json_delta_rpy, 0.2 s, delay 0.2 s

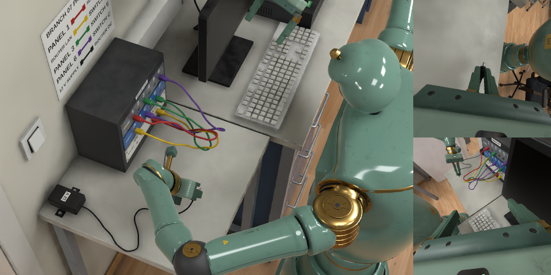R 418 -276 307, 30 67 -67, 91 -41 0, 110. L 436 156 69, -35 -46 -82, -93 7 35, 11. Base. Camera 72 947 1526, 23 -54 -81, -92 -40 1

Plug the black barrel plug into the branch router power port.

{"left": {"position": {"x": 15.0, "y": -12.5, "z": 2.3}, "rotation": {"roll": -0.6, "pitch": 3.2, "yaw": 12.6}, "grip": 0.00}}
